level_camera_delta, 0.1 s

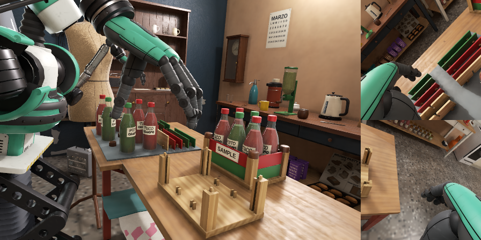R -37 68 348, -1 100 1, 99 1 -10, 96, tips 15 -12 123, 21 106 124, 4 106 125, -13 107 122, -28 104 102. L -250 75 1236, 0 100 0, -97 0 -25, 96, tips 15 12 123, 23 -106 124, 6 -106 125, -10 -40 66, -22 -39 60. Base. Camera 368, 1 21 98, 100 -6 0

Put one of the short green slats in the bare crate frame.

Ri500500500m500500500r500500500 L512502498t500500500i499500500m500500500r500500500l500500500
